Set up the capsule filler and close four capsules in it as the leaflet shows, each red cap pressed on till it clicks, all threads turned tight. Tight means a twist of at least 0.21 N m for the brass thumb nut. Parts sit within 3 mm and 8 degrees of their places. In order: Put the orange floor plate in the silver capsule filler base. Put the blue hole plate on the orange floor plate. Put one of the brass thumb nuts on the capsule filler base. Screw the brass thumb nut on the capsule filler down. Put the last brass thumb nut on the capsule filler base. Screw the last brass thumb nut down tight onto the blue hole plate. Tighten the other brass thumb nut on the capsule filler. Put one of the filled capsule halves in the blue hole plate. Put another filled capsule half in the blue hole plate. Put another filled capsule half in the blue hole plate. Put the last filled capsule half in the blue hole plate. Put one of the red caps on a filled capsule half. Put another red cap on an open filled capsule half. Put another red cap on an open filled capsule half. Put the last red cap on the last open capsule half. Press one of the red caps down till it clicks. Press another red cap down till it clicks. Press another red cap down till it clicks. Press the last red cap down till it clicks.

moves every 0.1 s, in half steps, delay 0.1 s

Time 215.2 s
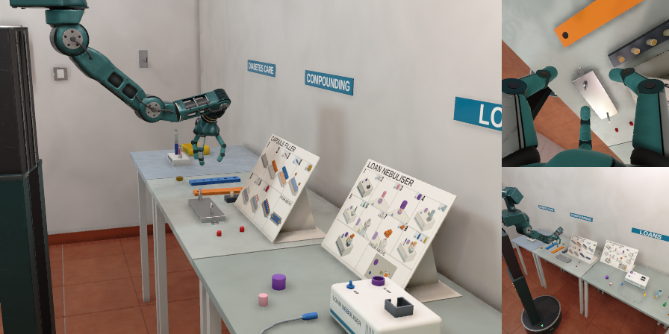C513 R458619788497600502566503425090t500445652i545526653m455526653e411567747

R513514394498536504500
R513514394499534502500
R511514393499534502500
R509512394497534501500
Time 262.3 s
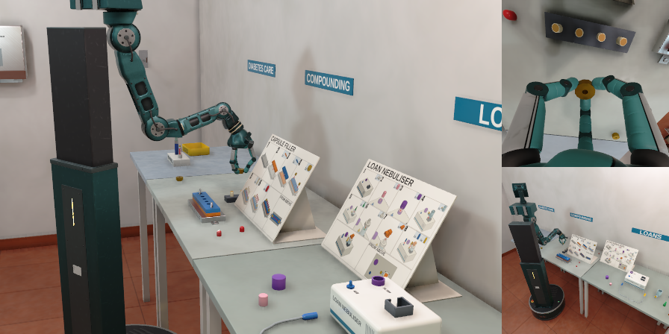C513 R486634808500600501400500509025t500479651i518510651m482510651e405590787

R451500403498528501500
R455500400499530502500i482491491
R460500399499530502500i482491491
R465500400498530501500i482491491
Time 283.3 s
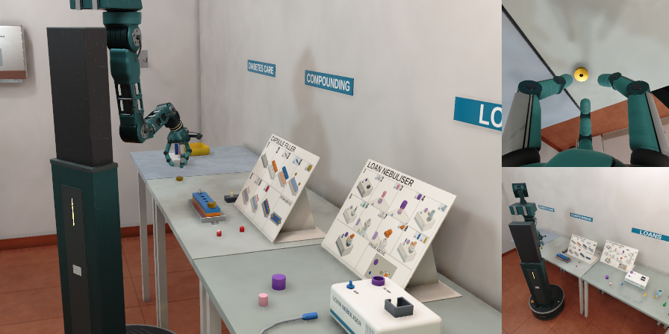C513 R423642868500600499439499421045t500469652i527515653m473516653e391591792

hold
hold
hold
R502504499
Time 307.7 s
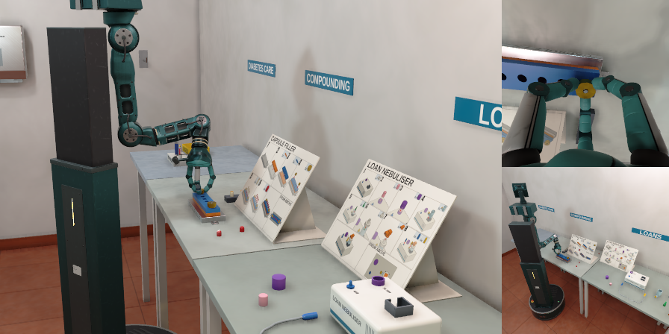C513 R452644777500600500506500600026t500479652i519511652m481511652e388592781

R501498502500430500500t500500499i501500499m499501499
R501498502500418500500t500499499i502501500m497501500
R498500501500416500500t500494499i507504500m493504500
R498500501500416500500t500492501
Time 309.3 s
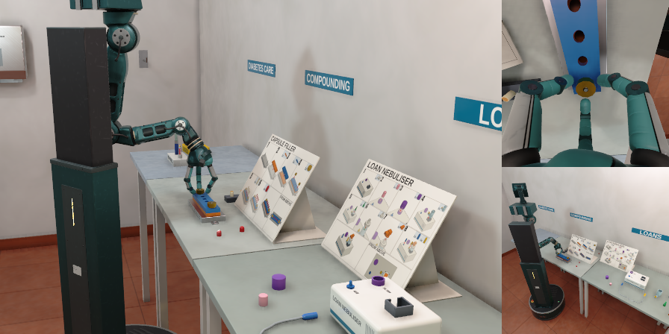C513 R452644778500600500406500534039t500473653i524514653m475515653e370590780

Rt500512500i489494500m511494500
Rt500504498i494496497m507496497
Rt500519489i474485483m524486484
Rt500532477i460477464m538478466
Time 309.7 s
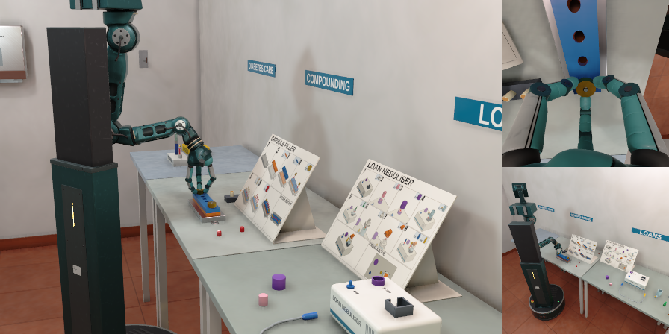C513 R452644778500600500406500534025t500479652i518511653m482510652e370590780

R500498500t500532479i462478467m537479469
R500496500500502500500t500531480m535480470
R500496500500516500500i463478469m535480471
R500496500500534500500
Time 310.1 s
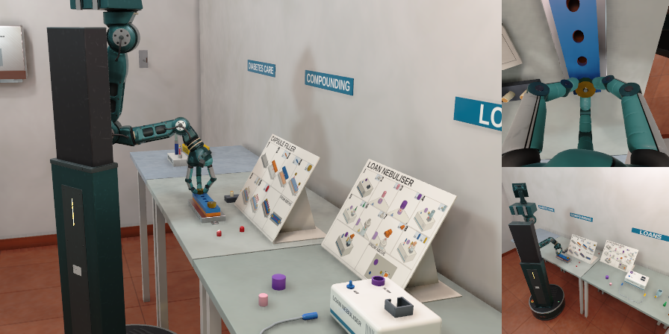C513 R452644778500600500408500539023t500480651i518510652m483510651e370590779

R500496500500550500500
R498496501500560500500
R498496501500564500500
R498496501500566500500t500533478i461477465m537479468
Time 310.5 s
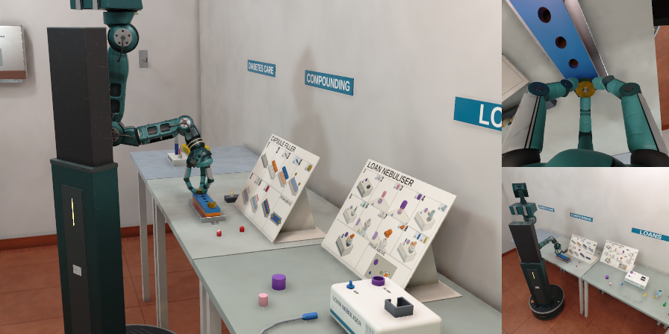C513 R452644778500600500431500572023t500480651i518510652m483510651e375591778

R498496501500566500500t500536475i458475459m541476462
R498496501500566500500t500539470i455473452m544475455
R498496501500566500500t500540468i454473449m545474452
R496496501501566502500i454472448
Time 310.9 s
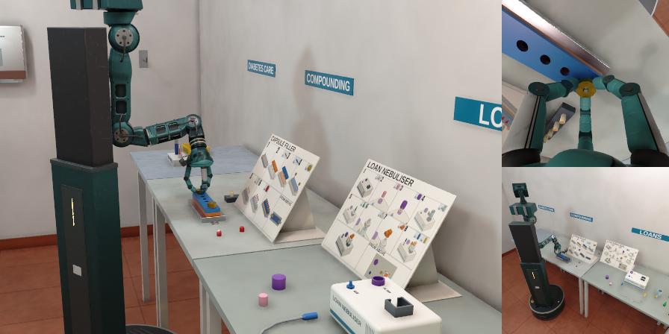C513 R453644777500600500473500596022t500482650i519511652m484509651e383592780

R495496503501566502500t500539470i453472449m544475453
R495496503500562500500
R495496503500540500500
hold
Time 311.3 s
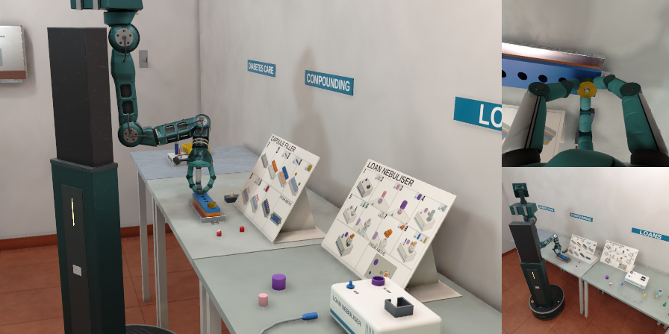C513 R453644777500600500512500599022t500482650i519511652m484509650e390592781

R495496505
hold
R499500502500500500500t500537471i453472448m544475454
hold
R497498503
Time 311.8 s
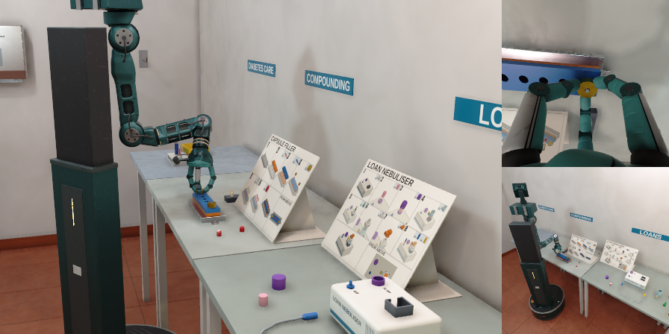C513 R453644777500600500512500599022t500483650i520511652m484509650e390592781

hold
R500500500500500500500
Rt501537472i452471448m544476455
Rt501536472i452471447m544476454
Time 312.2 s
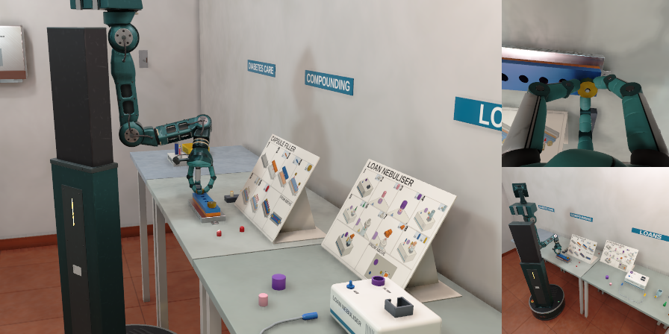C513 R453644777500600500511500599022t500483650i520511652m485509650e390592781

Rt501536472i452471447m544476454
R500500500500500500500t501536472i452471447m544477454
Rt501536473i452471447m544477455
Rt501536473i452471447m544477455
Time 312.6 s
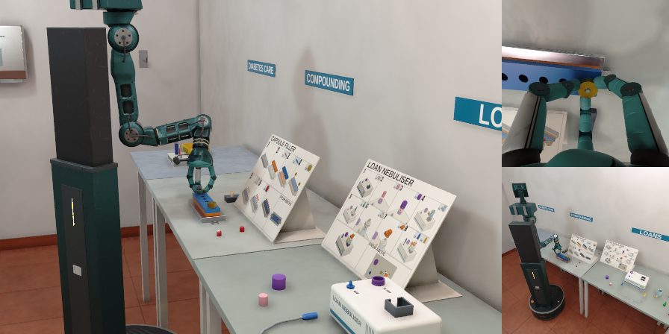C513 R453644777500600500510500599022t500483650i520511652m485509650e390592781

Rt501536473i452471447m544477455
Rt501536473i452471447m544477455
R499498502t501522487i467480476m529485479
R495496505500500500500t500502499i496497499m504498499
R496496507500494500500t500499500i500500501m499500500
R495496505500488500500t500499500i501500500
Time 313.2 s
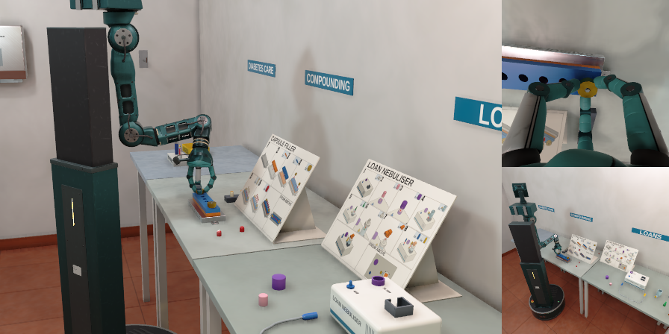C513 R453644777500600501509499600025t500481651i520512653m483510651e389592781

R495498505500472500500t500500499i501501499m499500499
R495498505500446500500t500499499i502501499m499500499
R497500503500424500500t500494500i505503500m494503500
R498500501500416500500t500492501m493504501
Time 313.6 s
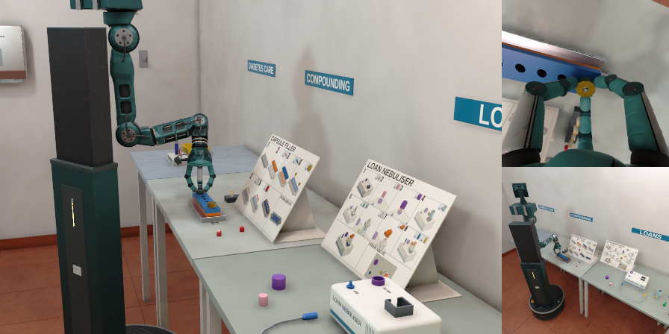C513 R452644778499600500472499596032t500476651i523513652m480512651e383592780

R500500500499416498500t500491501
R500500500499416498500t500496501
R500500500500416500500
R499500498500416500500
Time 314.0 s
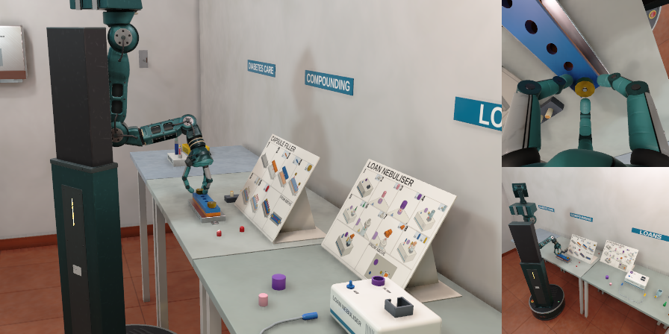C513 R452644778499600500426499567044t500469652i526515653m474515652e374591779

R499498498499432498500
R499498498501466498500
R500500500
R502500499500498500500
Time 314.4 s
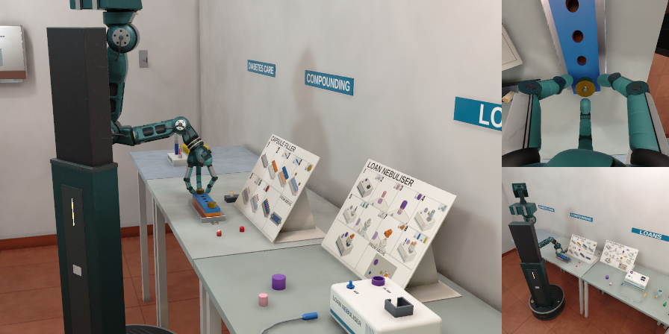C513 R452644778500600500406500534044t500469652i526515653m474515652e370590780

hold
hold
Rt500504501i495497500m503498501
Rt500510501i491495500m508495501
